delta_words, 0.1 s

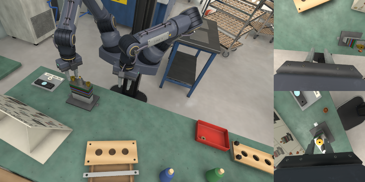R -253 600 615, 0 100 0, 69 0 72, 32. L 23 545 536, 0 100 0, -95 0 30, 33. Base. Camera 1576, 11 73 68, 99 -16 0

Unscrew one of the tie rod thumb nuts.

R down 1 cw 29 L right 0 B500500500
